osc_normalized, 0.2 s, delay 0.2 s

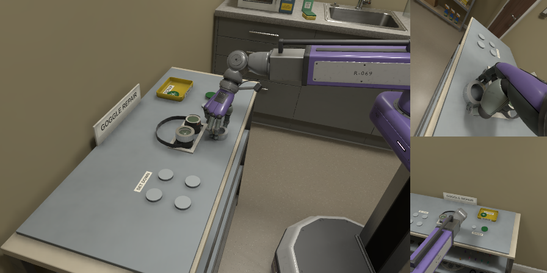R 623 -75 872, 0 0 -100, 55 83 0, 52, tips 15 13 122, 23 80 123, 5 81 123, -8 29 70, -16 30 60. Base. Camera 686 752 1467, -2 -80 -60, -100 -2 5

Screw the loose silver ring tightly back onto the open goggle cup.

[0.032, -0.008, 0.136, 0.000, 0.001, 0.095, 0.19, 0.000, 0.000, 0.000, 0.000, 0.000, 0.000, 0.000, 0.000, 0.000, 0.001, -0.003, -0.010, -0.002, 0.006, -0.005, 0.000, 0.000, 0.000]
